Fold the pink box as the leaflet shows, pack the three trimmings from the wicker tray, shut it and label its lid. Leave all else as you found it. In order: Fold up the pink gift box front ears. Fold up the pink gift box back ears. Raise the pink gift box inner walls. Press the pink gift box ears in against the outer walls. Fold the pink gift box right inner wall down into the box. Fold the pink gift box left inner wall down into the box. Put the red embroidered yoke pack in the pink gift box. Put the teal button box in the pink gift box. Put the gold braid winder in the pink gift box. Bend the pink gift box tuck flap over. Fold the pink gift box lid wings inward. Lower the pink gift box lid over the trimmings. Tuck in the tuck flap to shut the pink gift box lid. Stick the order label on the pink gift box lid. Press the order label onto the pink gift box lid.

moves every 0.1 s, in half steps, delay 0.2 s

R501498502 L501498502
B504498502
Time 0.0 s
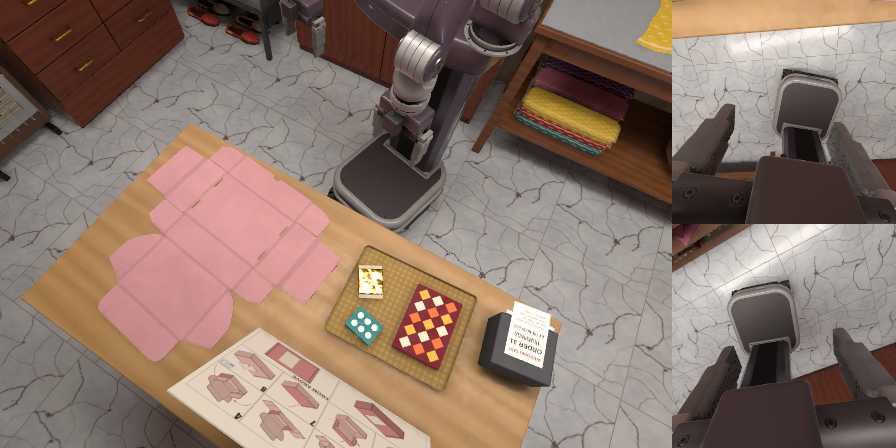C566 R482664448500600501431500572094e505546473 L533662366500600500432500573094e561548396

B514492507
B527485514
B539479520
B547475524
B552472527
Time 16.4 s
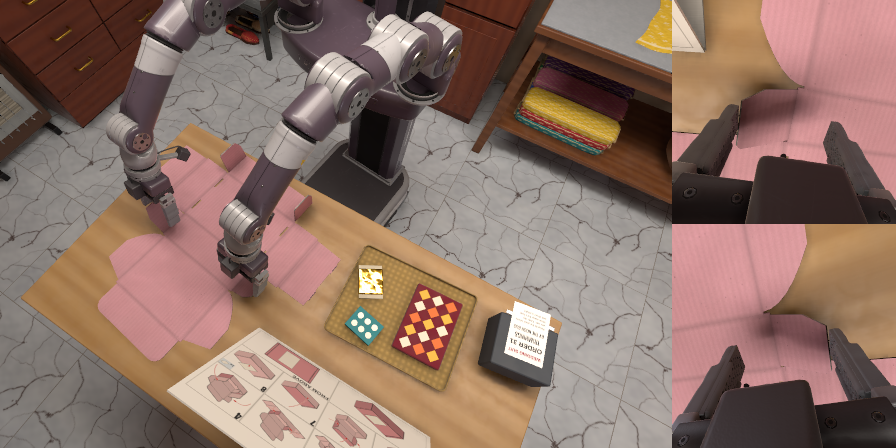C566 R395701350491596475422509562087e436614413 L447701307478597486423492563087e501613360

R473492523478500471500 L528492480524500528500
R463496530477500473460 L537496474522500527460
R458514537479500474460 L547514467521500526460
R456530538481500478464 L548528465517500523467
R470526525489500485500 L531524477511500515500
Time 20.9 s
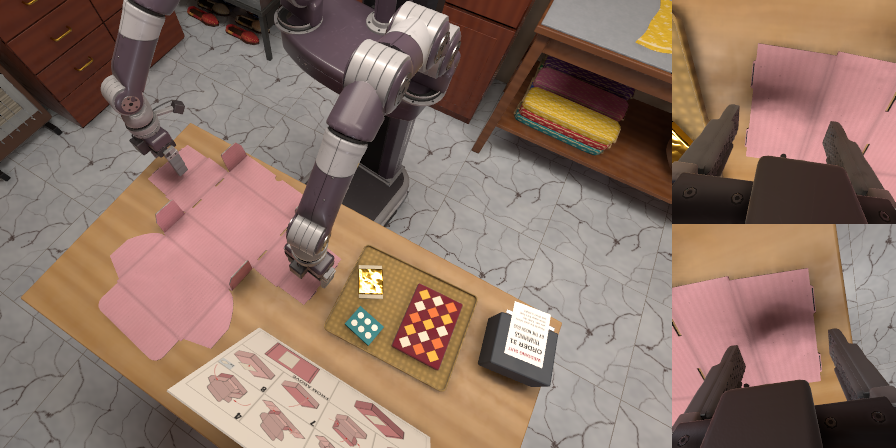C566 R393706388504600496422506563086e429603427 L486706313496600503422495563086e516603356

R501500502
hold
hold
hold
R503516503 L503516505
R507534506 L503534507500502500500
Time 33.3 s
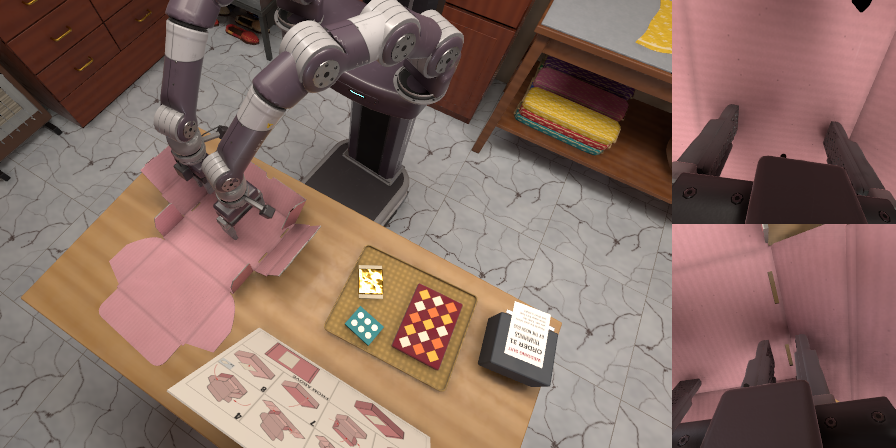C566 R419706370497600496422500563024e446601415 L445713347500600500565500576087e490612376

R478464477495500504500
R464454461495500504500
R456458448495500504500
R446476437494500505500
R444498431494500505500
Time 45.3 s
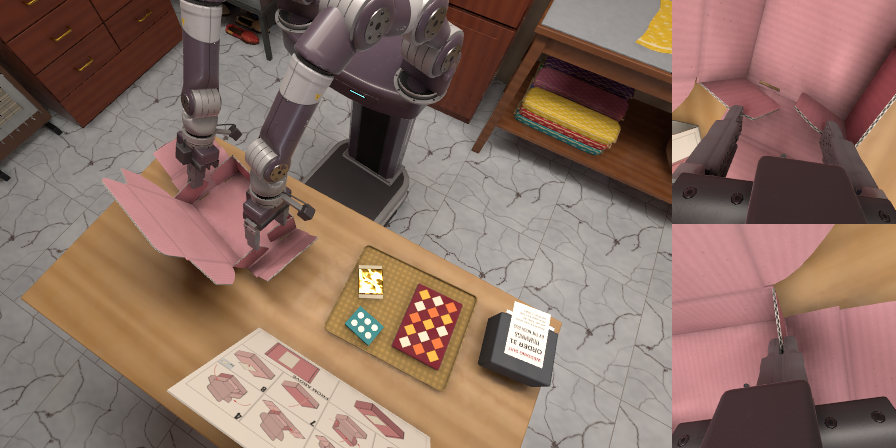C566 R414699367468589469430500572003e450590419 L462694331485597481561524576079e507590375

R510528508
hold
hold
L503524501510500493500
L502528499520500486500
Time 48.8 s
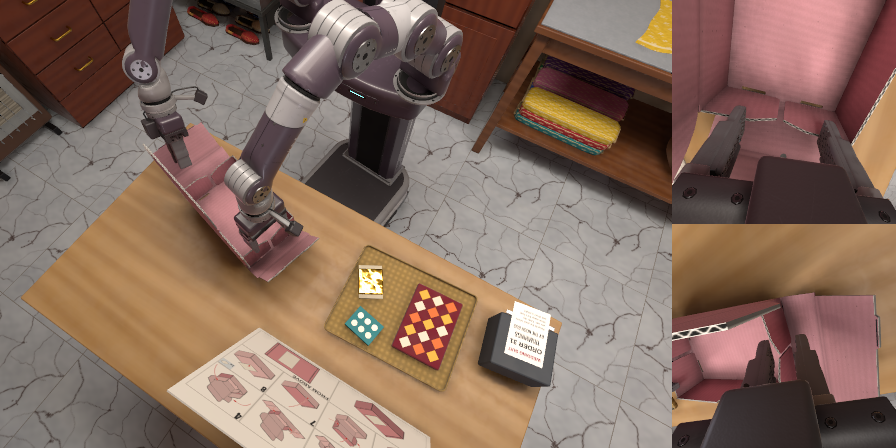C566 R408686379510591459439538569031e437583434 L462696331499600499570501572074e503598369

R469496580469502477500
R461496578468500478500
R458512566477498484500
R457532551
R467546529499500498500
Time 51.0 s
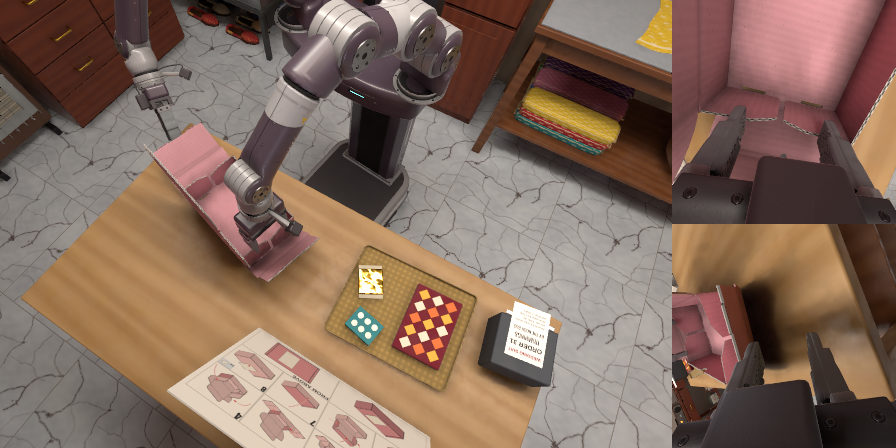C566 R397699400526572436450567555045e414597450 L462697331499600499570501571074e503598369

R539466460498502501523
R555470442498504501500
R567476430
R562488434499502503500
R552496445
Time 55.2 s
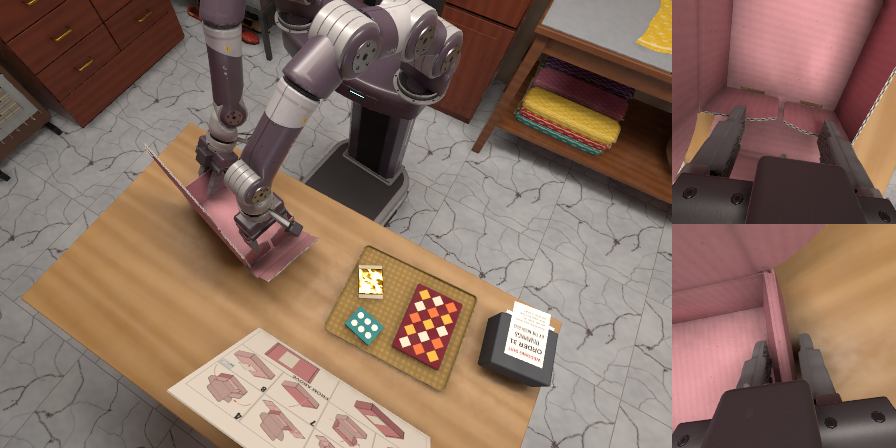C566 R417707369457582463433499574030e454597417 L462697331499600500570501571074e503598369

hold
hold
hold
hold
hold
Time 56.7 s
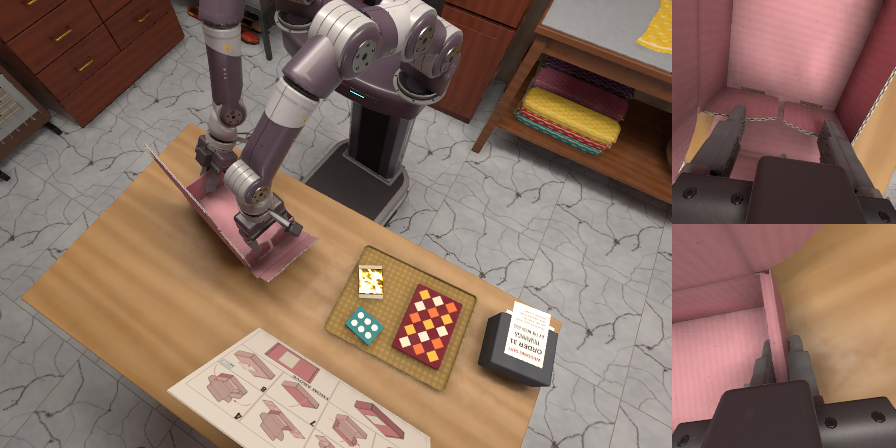C566 R417707369458583463433499574013e454597417 L462697331500600499570501571074e503598369

R501522497507500506507
R502528499507500506507
R502532499508502507507
R502532499509502509500
R501530497508502512507
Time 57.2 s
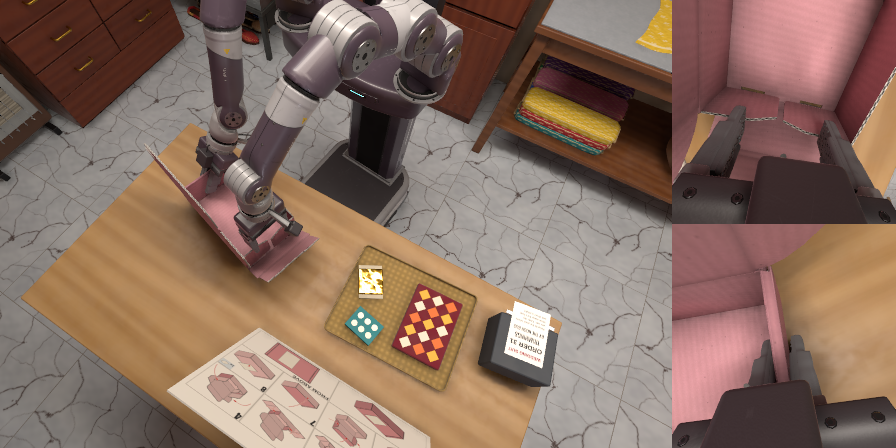C566 R417708370456583465433495574015e454598416 L462696331500600499570501571074e503599369

R500530496506502513500
R500502496500500500500 L500502496500500500500
R500502496499502498507
hold
R502502499500500504500
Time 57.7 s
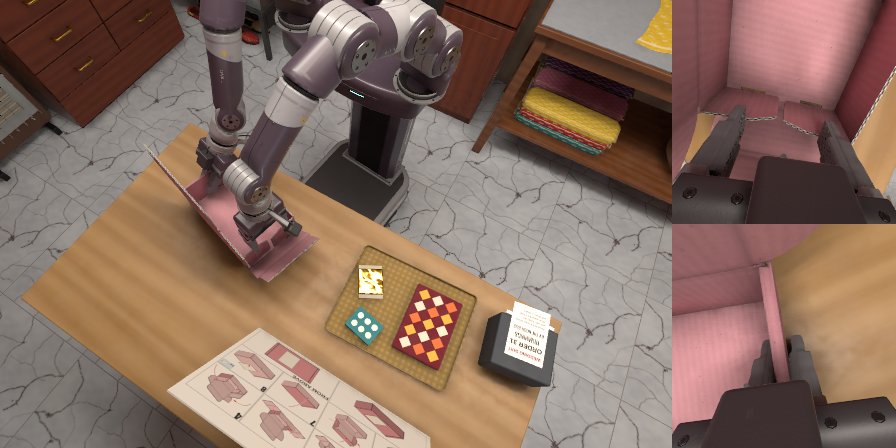C566 R417709370457585468432493573016e454598415 L462696330500600499571501571075e503599369

hold
R500504500498500505510
R501512502496502506508
R503520503494504505500
hold
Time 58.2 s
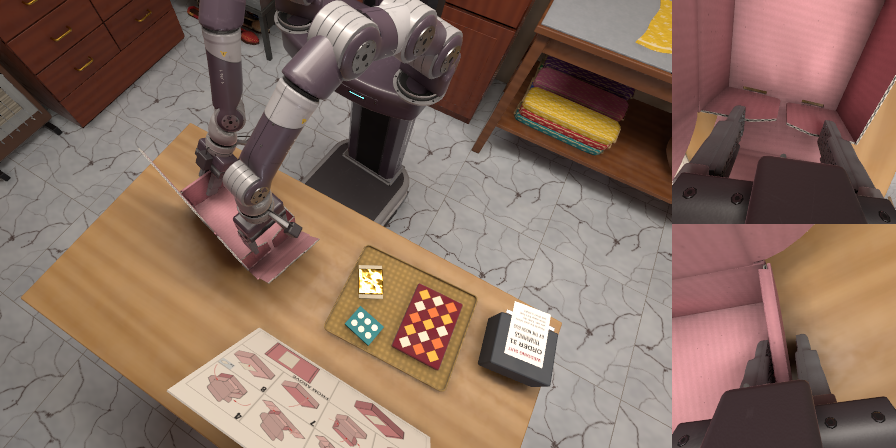C566 R417709369456584467433493574023e454598415 L462696330500600499570501571075e503598369

R504520505
R504520505498500505500
hold
hold
hold
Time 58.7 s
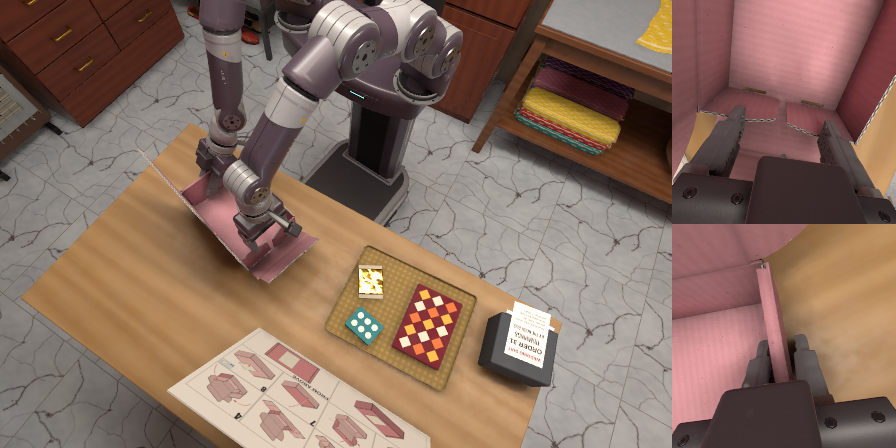C566 R417709369457584466433495574023e454598415 L462696330500600499570501571075e503598369

R504504505495502504497 L501514502
R504492505493502503500 L502522504
R503492501493500503479
hold
L504522505
hold
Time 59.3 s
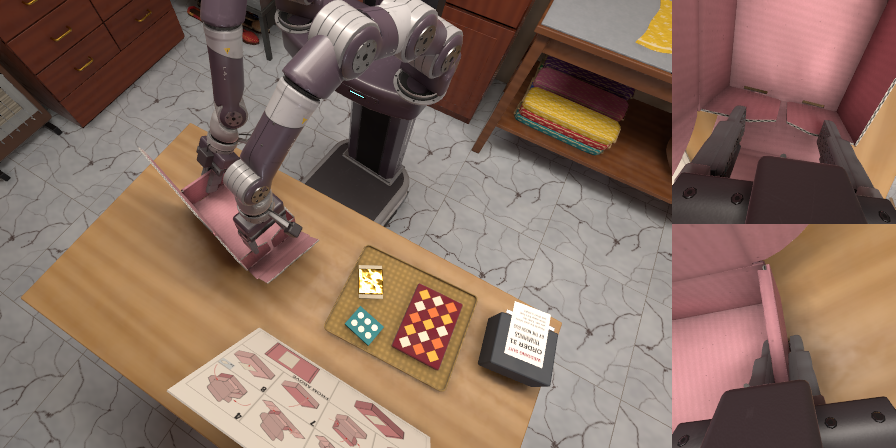C566 R418708370458583464433498574013e455597417 L462696330499600498571502571074e503599369

hold
R497506499500500504507
R497512499501500506500
R497516499
R498520501502502504507
hold
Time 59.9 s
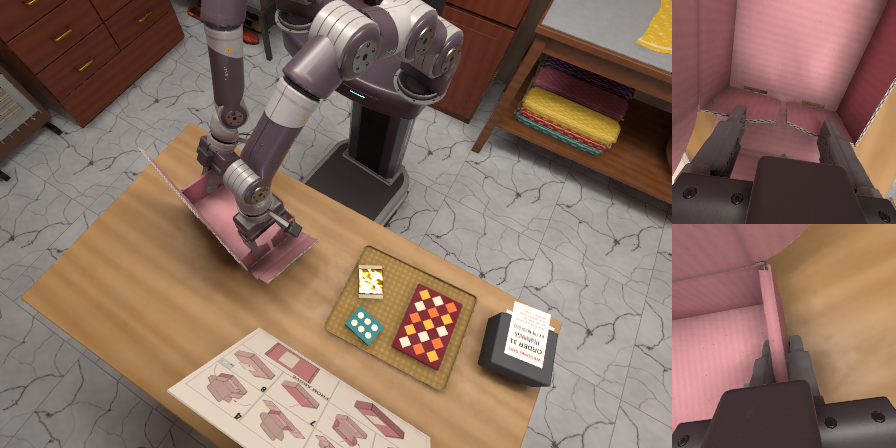C566 R417708370457583464433497574013e455598417 L462696330499600498571502571074e503599369

R500520500502502504507
hold
hold
hold
hold
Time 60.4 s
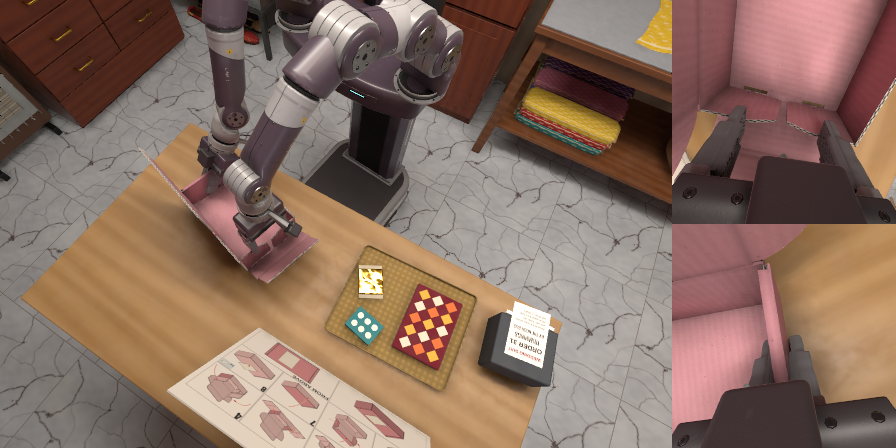C566 R417709370456582464433497575014e455598416 L462696330499600498571502571074e503599369

hold
R498516501504500505490
R498516501506500508500
R498516501504500505500
R500518500501502502500
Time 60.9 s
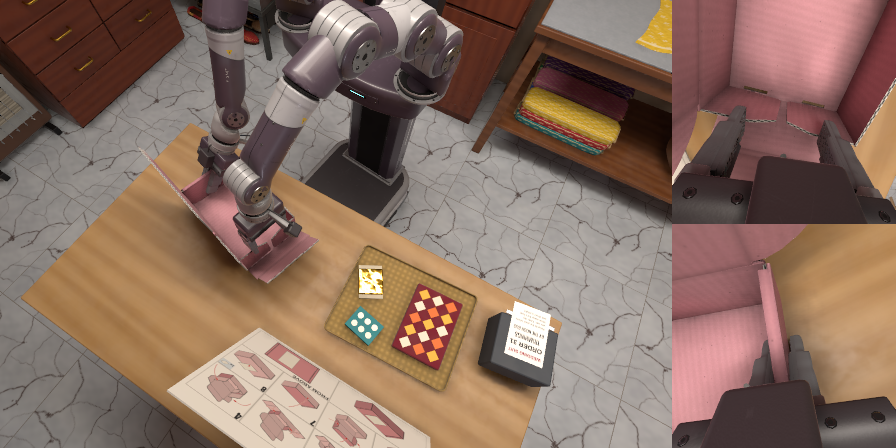C566 R417709370456582464433497574014e455598416 L462696330499600498571502571074e503599369

hold
hold
R500518500502500504500
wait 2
R498520501506500508506
R496522502510500511500
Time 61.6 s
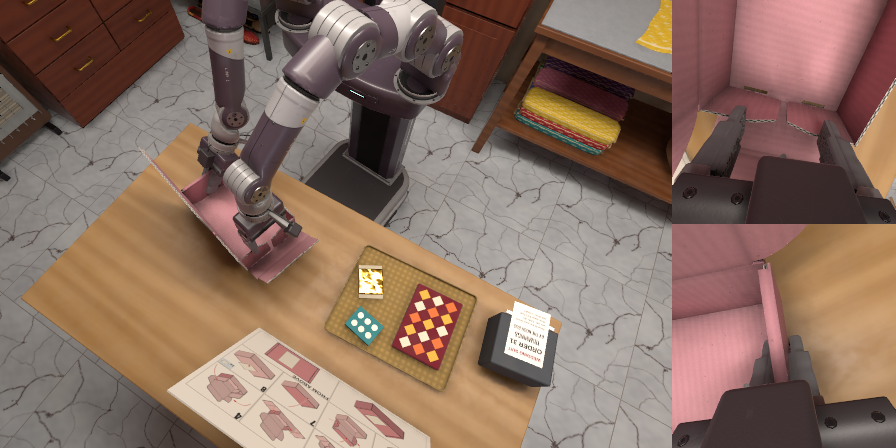C566 R417709370457583464433497574013e455598416 L462696330499600498571502571074e503599369

R496526502511502515500
R496528502510502513506
R498502496500500500506 L498502496500500500500
R500502496497500497506
hold
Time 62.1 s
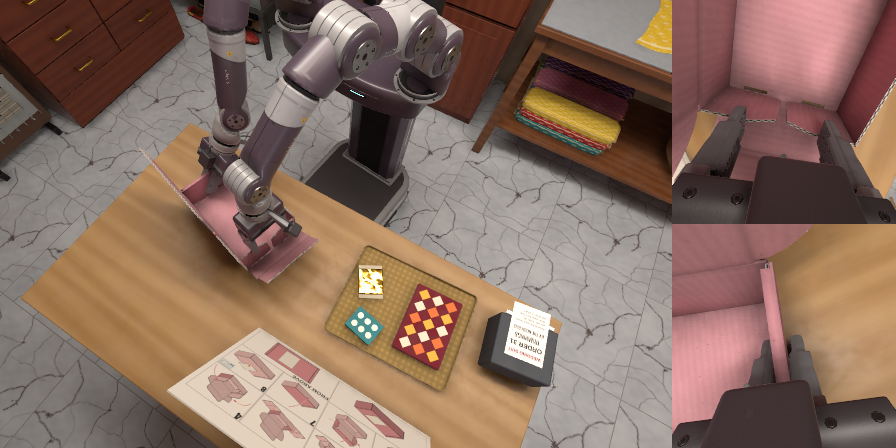C566 R417709370454582467433491574016e455598415 L462696330499600498571502571074e503599369

hold
hold
R501508506503502505509 L503510503500500500497
R502516508 L502516504500500500496
R503520507 L502518504
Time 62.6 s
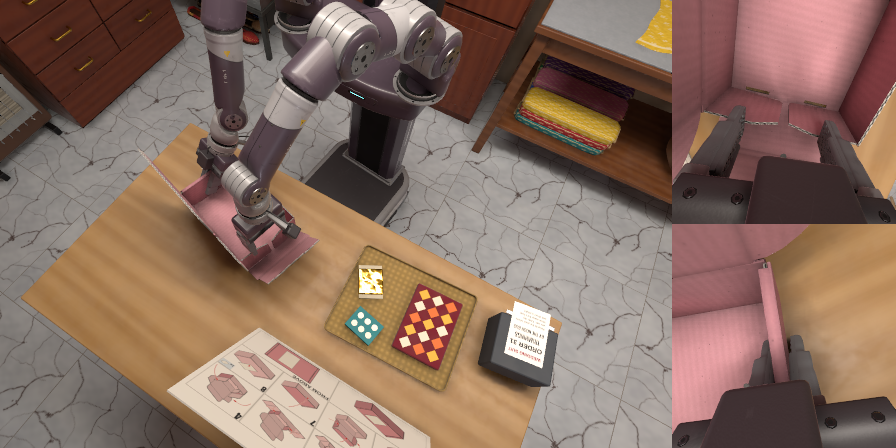C566 R417709369456583466432494574015e455598416 L461696329500600498571502571075e503599369

R503522505499502503509
R503522505499502503500
hold
L501516502501500502503
hold
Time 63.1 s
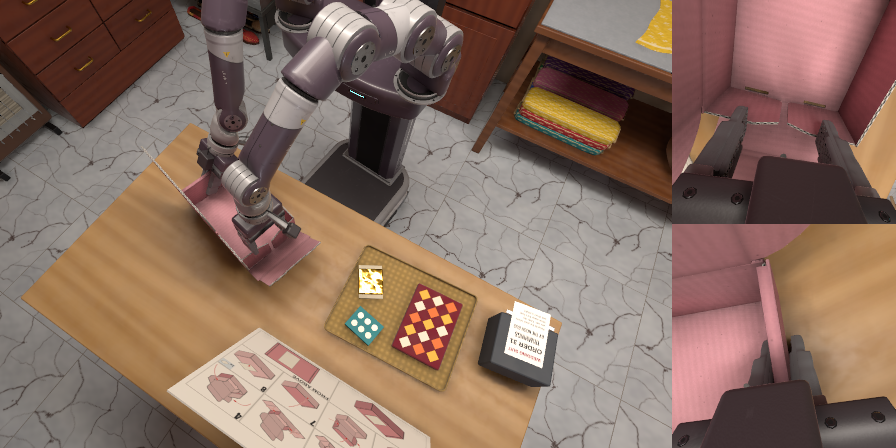C566 R417709369456584467433494574016e455598415 L461696329500600498571502571071e502599369

hold
R500520504
hold
hold
hold
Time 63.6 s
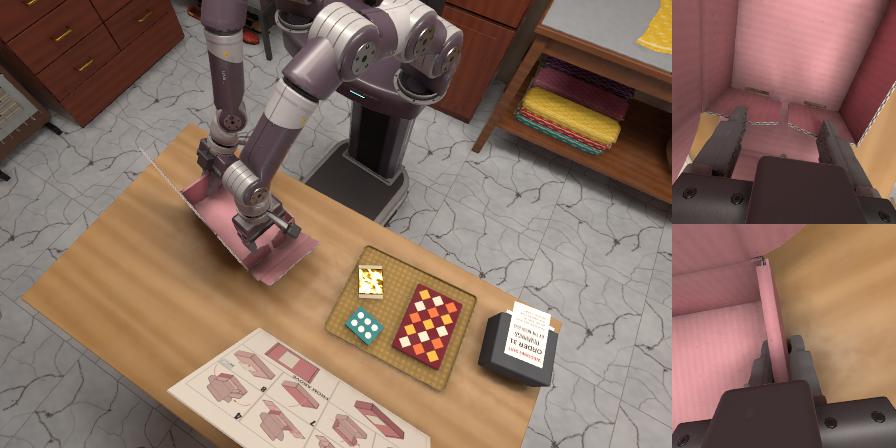C566 R417710369457584467433494574015e454598415 L461696329499600498571502571072e503599369

R500522504
R500524504498502505510
R500524504498502505507
R500524504
R500524504497500508500
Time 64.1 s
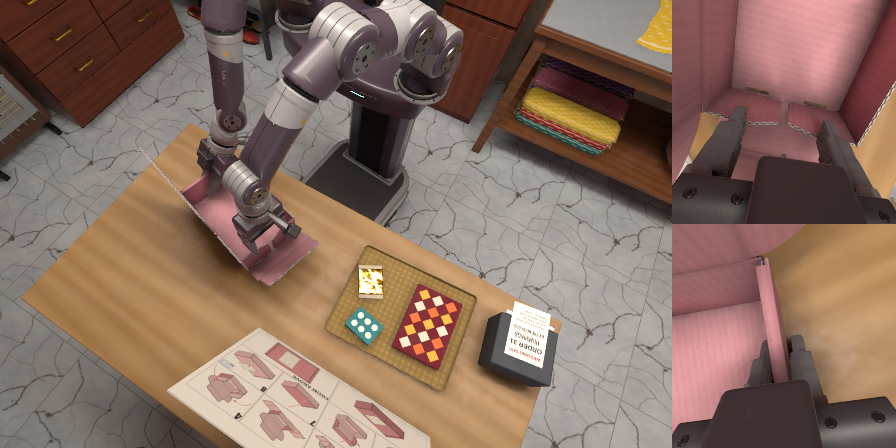C566 R417710369457584467433495574024e454598415 L461696329499600498571502571072e503599369

hold
hold
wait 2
R500514504496502506500
R500504504494502505500
R501496502
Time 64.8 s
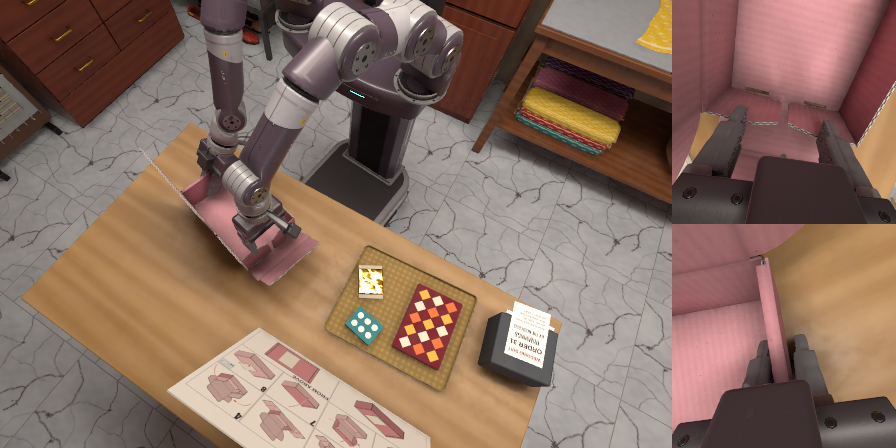C566 R417710369457584467433495574022e454598415 L461696329499600498571502571072e503599369

R501492502494500505500
R502494499
R499496498495500503500
hold
hold
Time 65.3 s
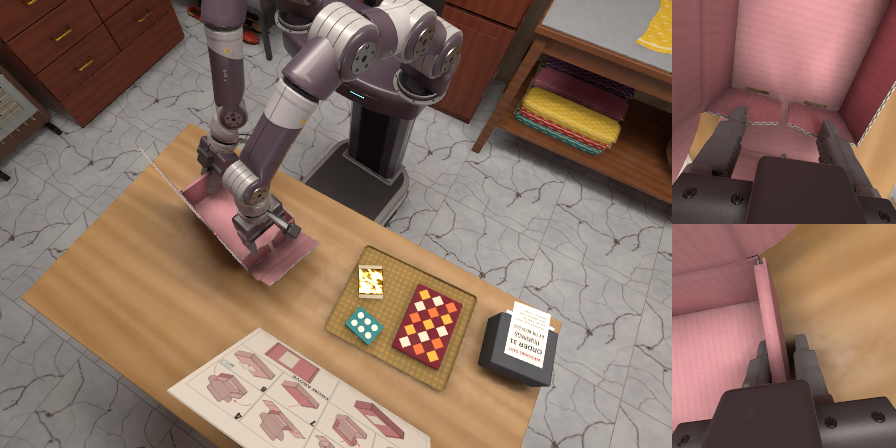C566 R418709370457583466434496575022e455598417 L461696329499600497571502571072e503599369

R497500499501500502496 L507504506
R495504498503500503500 L510488508503494501500
R496502500503500503496 L518470509515470509500
R498502501 L522452510527444516500
R497502497498496501496 L530456499533432520500
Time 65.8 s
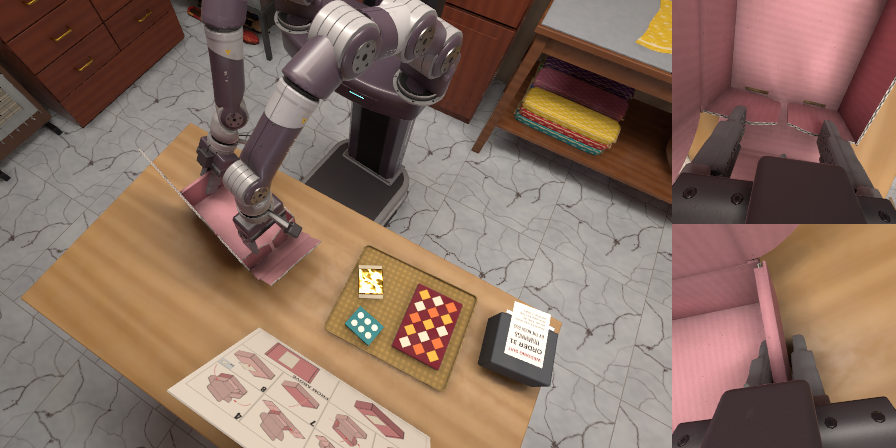C566 R417708370456583465434496575019e455598417 L462696329499600499570501572074e504598369

R491502491498492501500 L536466488534428522496
R485502483501490502496 L538478478532428527500
R481502478501488502505 L539482471530428530496
R480502476499486503500 L540486468530430528500
R481502478499486503500 L540486468534430526496
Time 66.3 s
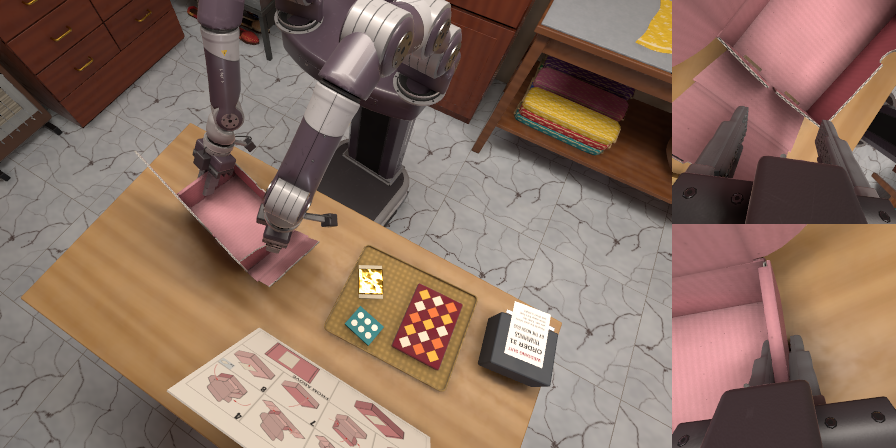C566 R415709366458583463429496570014e452599417 L471686327472594519514484598065e520591362

R485502483500490504500 L538486467535430523500
R490502487500492504500 L538486467537430523496
R495506494 L539488464535432523500
R498512501 L541492461533434524496
R499512503 L540502462523446522500
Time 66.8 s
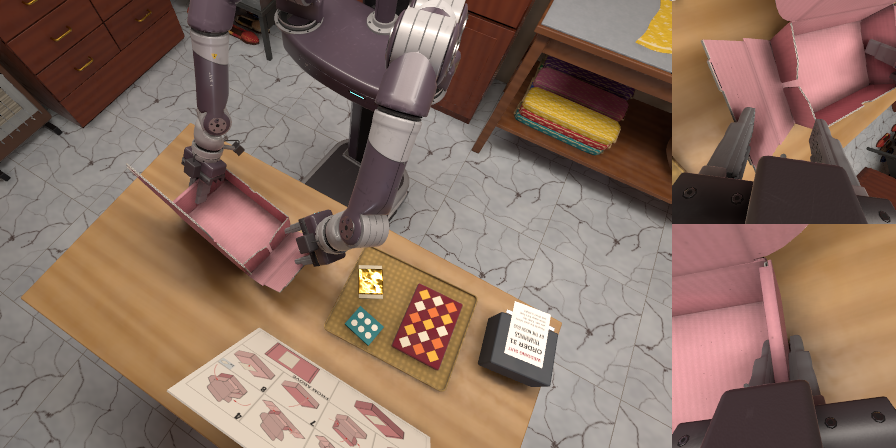C566 R411709362462583459423496563014e450601417 L480683318443580518465456583057e531591357

L536514464513460518496
R499512503501500502500 L524528471503478512500
L515536480502492504496
L508536490510500493500
L504528494516500488496
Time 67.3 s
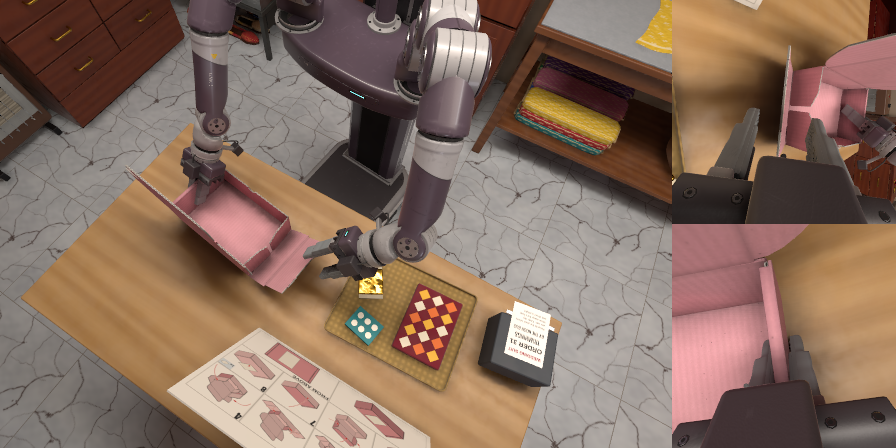C566 R411709361462583458422496563014e450601417 L490685309425566503445435552049e541596352

L501516497514500491500
L500504500505500496496
hold
hold
hold
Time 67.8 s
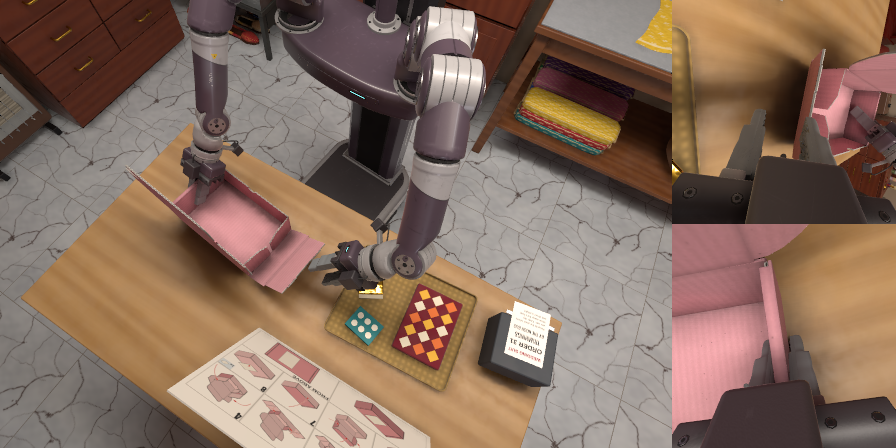C566 R411709361462583458422496563014e450601417 L491691306428569509441433546037e541601348

hold
L496498502
L495498503501500502497
L496498502
hold
hold
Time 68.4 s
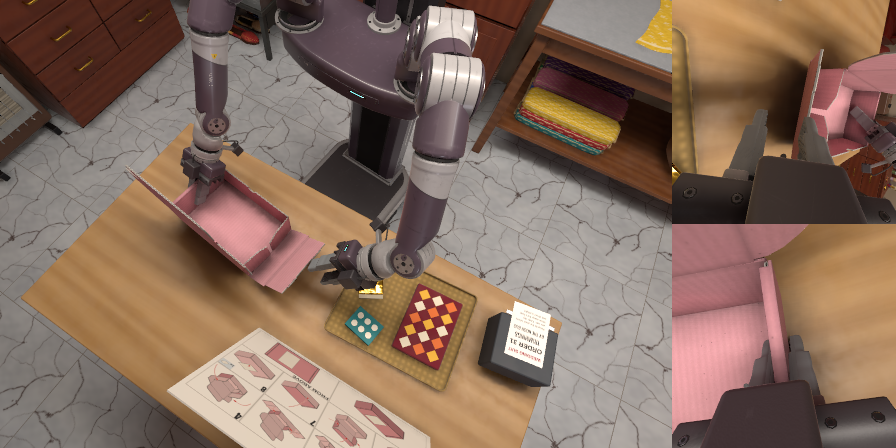C566 R411709361462583458422496563014e450601417 L490691307428569509442433546034e541601348

hold
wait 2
L499506489498500501500
L499512474496500502500
L500518471495500503500
L490526492
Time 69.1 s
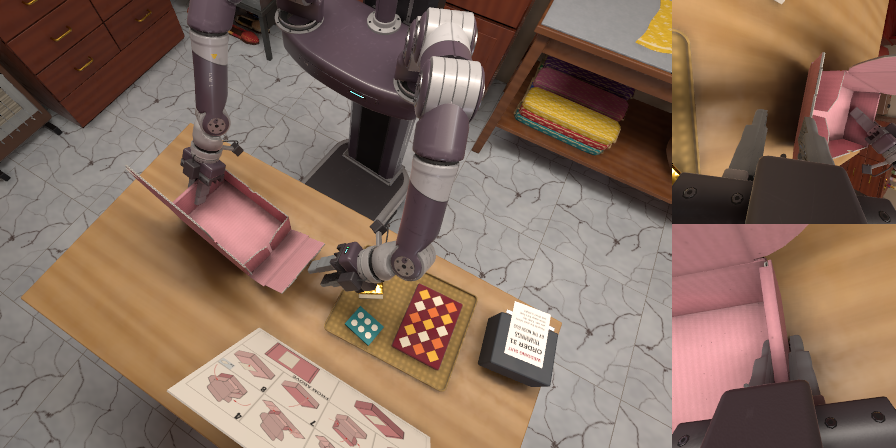C566 R411709361462583458422496563014e450601417 L490692305428568509442433546034e541602348

L476530515498500501511
L472514524
L476492520502502499519
L473476522503504497500
L463474530505506496523
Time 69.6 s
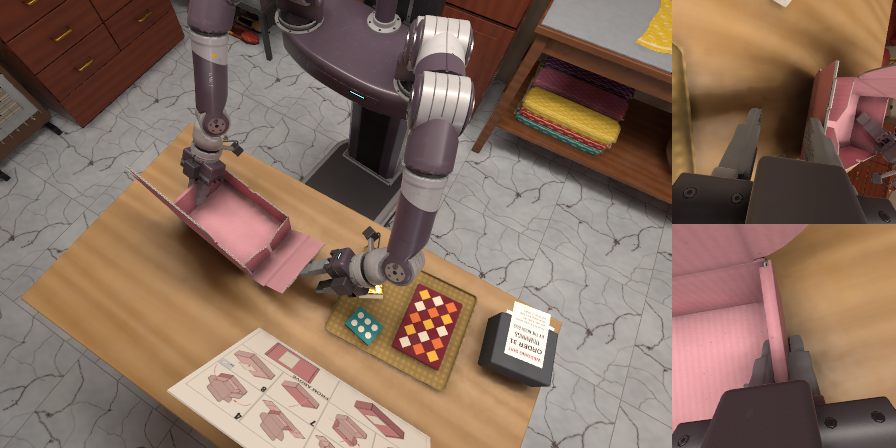C566 R411709361462583458422496563014e450601417 L486697305427568508443433548059e539607346

L446474545506506495500
L430478559506508495500
L419486568506508495500
L414496571505506496484
L426514563497504488500
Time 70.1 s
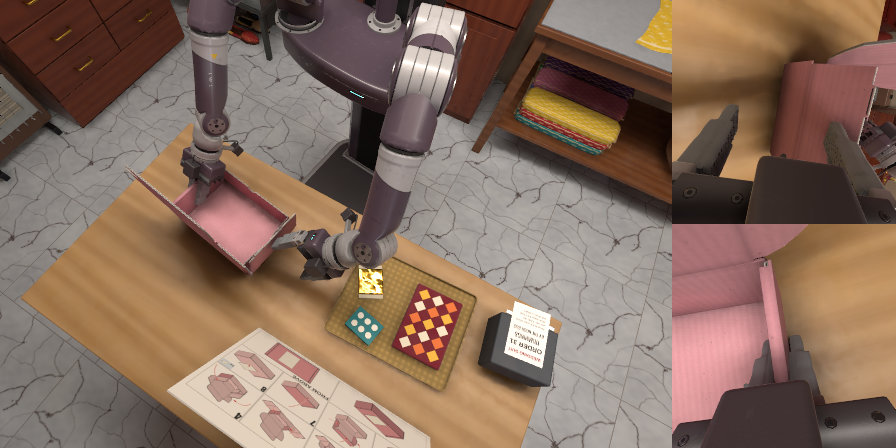C566 R411709361462583458422496563014e450601417 L473691316431570515443433548088e531601351

L443528548487502482486
L462530533483502477500
L475522523480500476500
L486512513477500473497
L493508508476500472500
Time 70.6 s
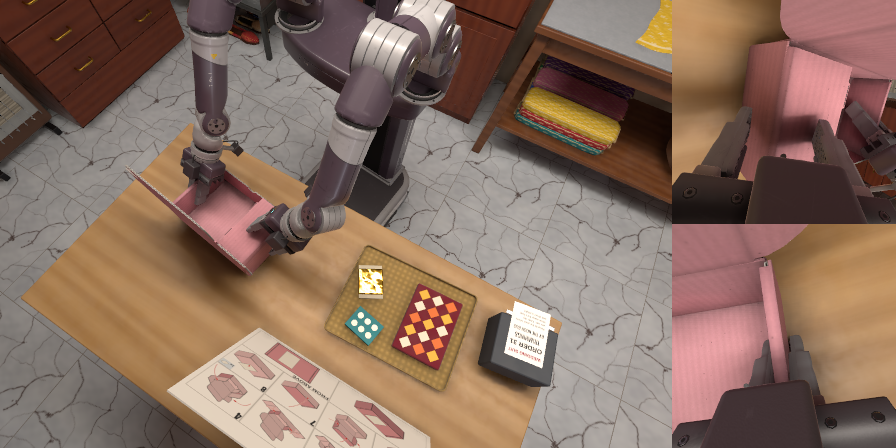C566 R411709361462583458422496563014e450601417 L458696328442580511435446554063e518598359

L495506503475500470500
L496508500472498469500
L497514497471498471500
L497516495470498474500
L497510495479500483500
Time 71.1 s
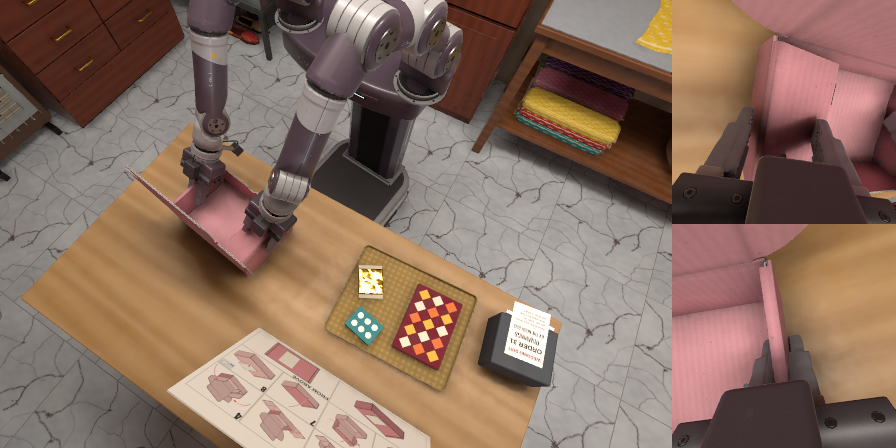C566 R411709361462583458422496563014e450601417 L456699330466593489425480563060e508593369

hold
hold
hold
hold
hold
L502502499497498499497
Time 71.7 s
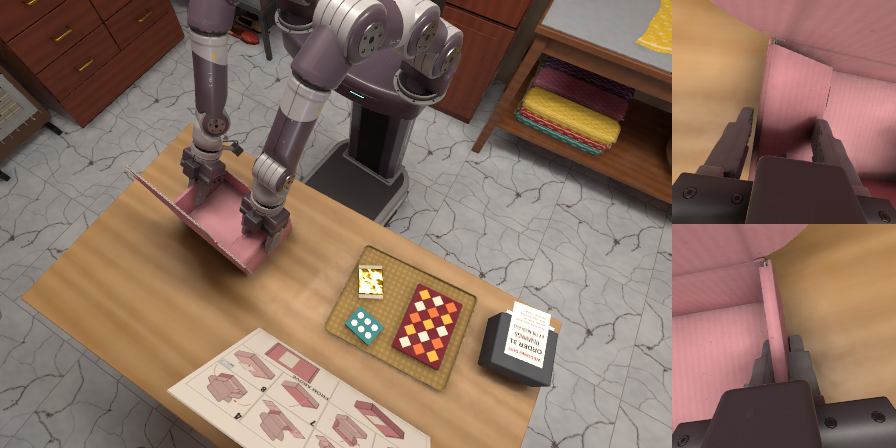C566 R411709361462583458422496563014e450601417 L456700329472594480424491564060e505593371

L503510492487498500500
L502518486476498500488
L498522481471498505500
L495522480475500512500
L500522480477500513490
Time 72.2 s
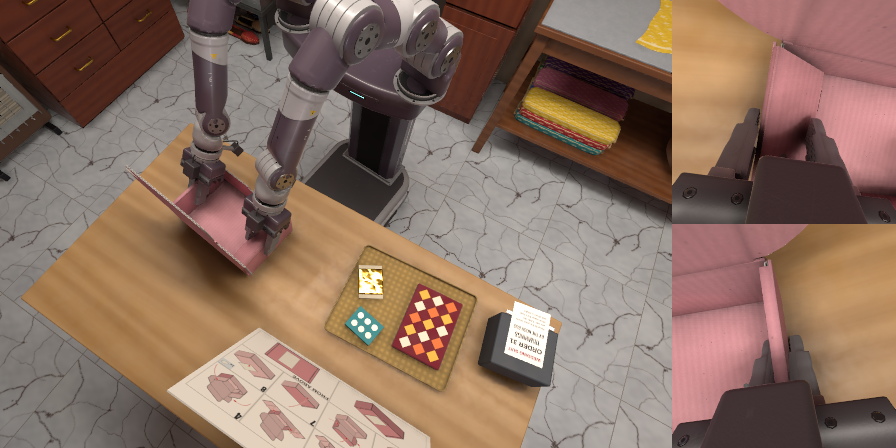C566 R411709361462583458422496563014e450601417 L456702327472591470423498564048e504594372

L510520478482500508488
L511514482486500504492
Re500508496 L507512490e521536517
L505508496
hold
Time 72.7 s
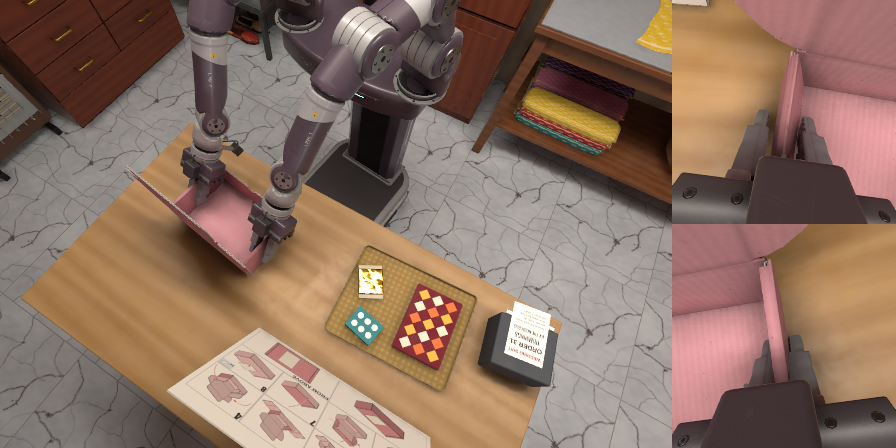C566 R411709361463583459422496563014e449601417 L457707323464583457424501565031e512608379

hold
hold
L504504498499498498469
hold
hold
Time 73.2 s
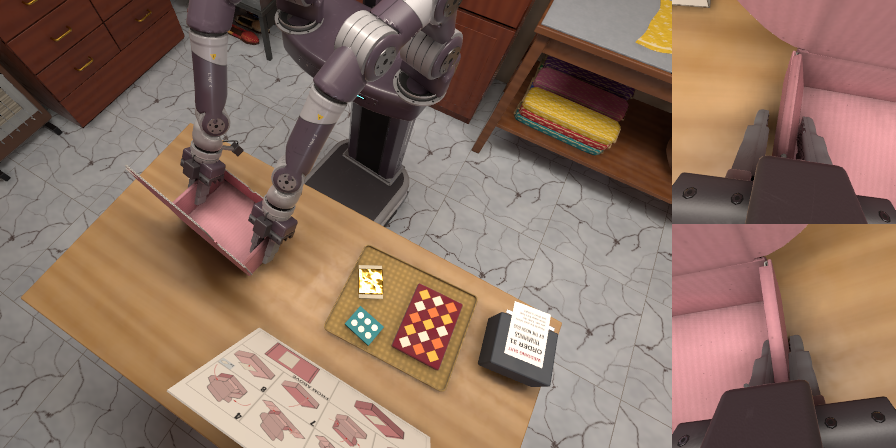C566 R411709361463583459422496563014e449601416 L457707323464583456424501565031e513610380

hold
hold
hold
hold
hold
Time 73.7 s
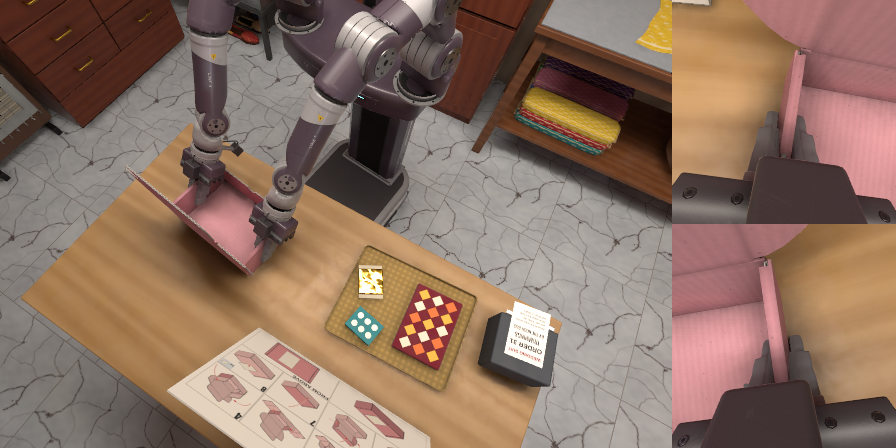C566 R411709361463583458422496563014e449601417 L457708323464583456423501564014e514611380

hold
hold
hold
hold
hold
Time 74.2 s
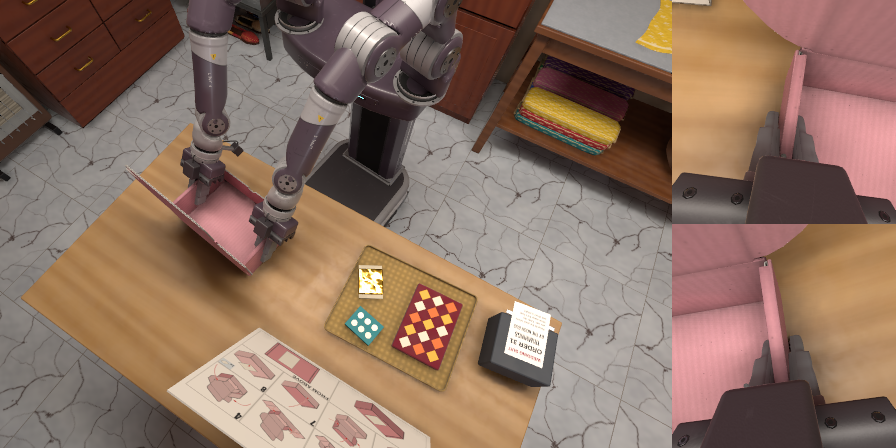C566 R411709361463583458422496563014e449601417 L457708322464583456423501564013e513611380

hold
hold
hold
L500506500498500496509
L499514503496500495500
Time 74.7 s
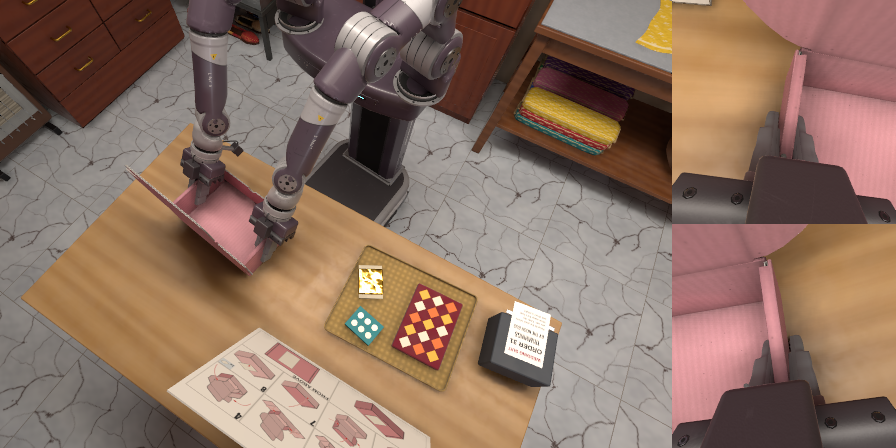C566 R411709361463583458422496562014e449601417 L457708323464583456423501564013e514611380

L499518503495500494500
L499520503496500495509
hold
hold
L498514501497500499500
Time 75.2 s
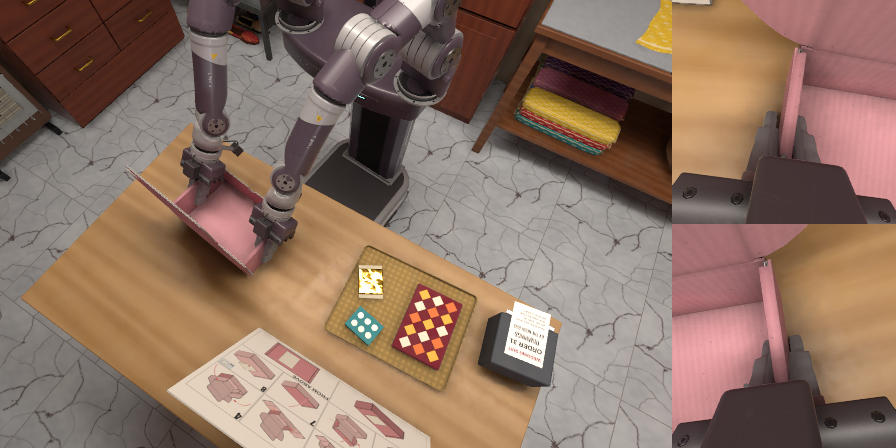C566 R411709361463583458422496562014e449601416 L457709322467583455424504564015e513612381

hold
L496514502
hold
hold
hold
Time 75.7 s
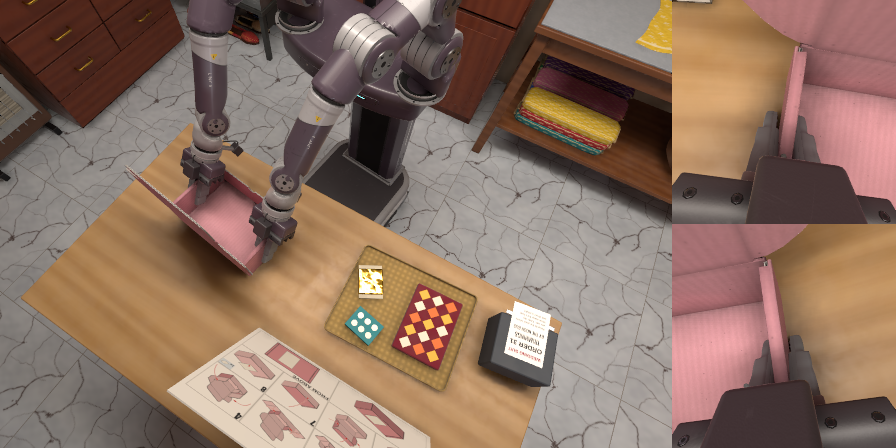C566 R411709361463583458422496562014e449601417 L457709323467583456424504564015e512612380

L498512501494500496490
L498512501491500495500
L496514502495500498500
L496514502496500502500
hold
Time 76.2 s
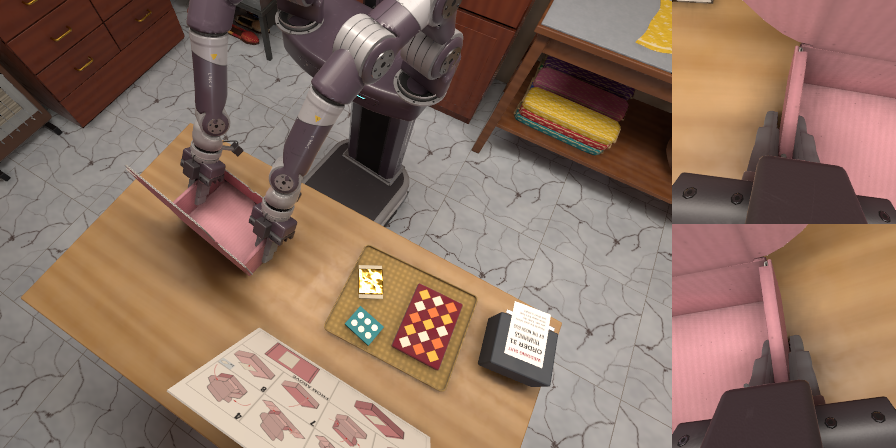C566 R411709361463583458422496562014e449601417 L457709322468584455423505564014e512612381

hold
L497516499490500492500
L499516498484500485500
L501516497483500483500
L499516498485498487500
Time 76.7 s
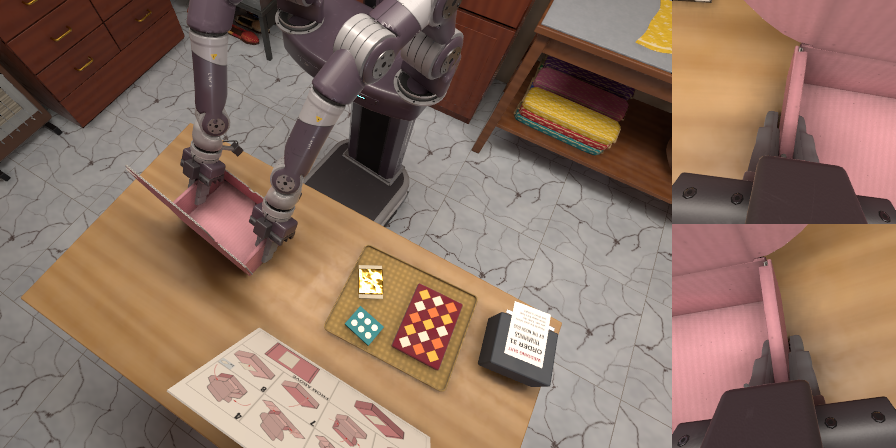C566 R411709361463583458422496562014e449601417 L457709323467583456424504564014e513612380

L497516499491498495500
L495516503499498503500
L495516503500498504500
hold
hold
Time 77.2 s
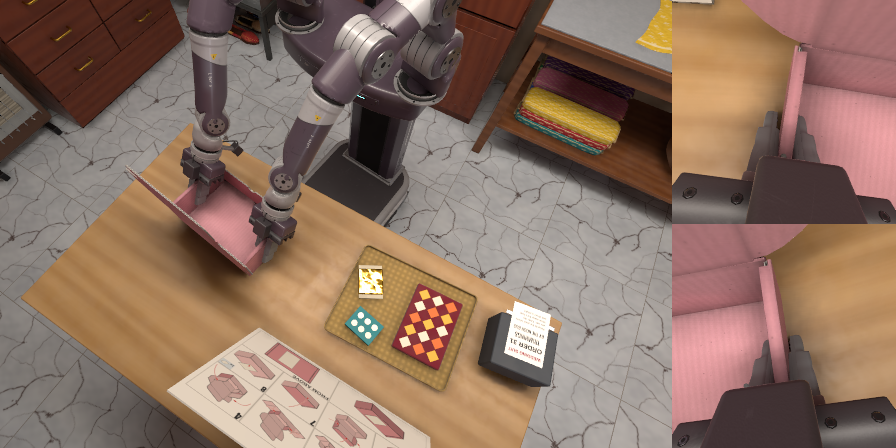C566 R411709361463583458422496562014e449601417 L457709323468583455423504564014e513612381

L496518500492500497509
L497520499
L497520499490500492500
L497518499490502492509
L496520500495500498500
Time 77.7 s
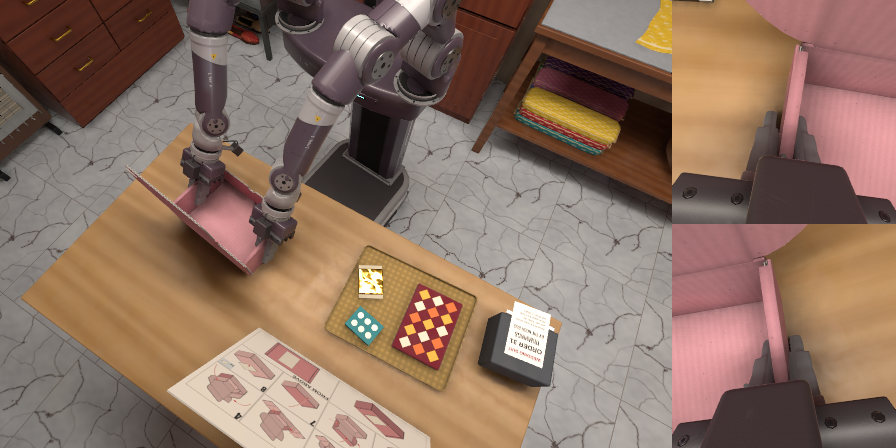C566 R411709361463583458422496562014e449601416 L458710322469583454424507564016e512613381

L495520503501498506500
L494520501502498508500
hold
L496518500
hold
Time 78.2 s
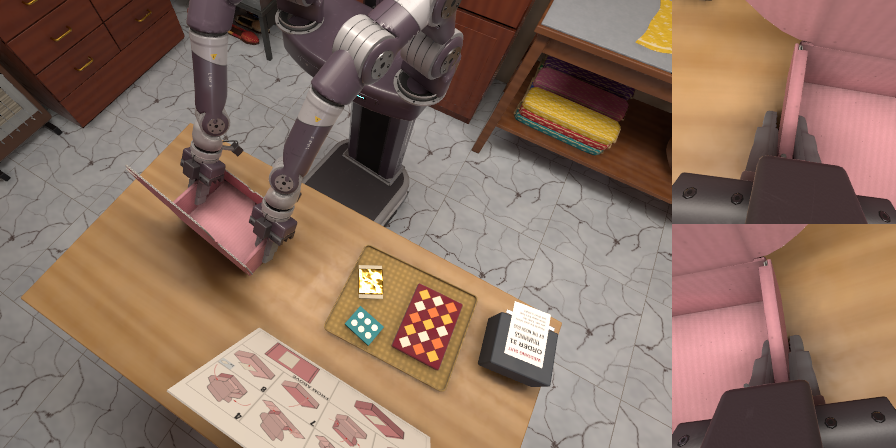C566 R411709361463583458422496562014e449601416 L457710323468584456423504564016e512612380

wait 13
L496520500
L496522500494500501510
L496522500494500501506
L496524500
hold
hold
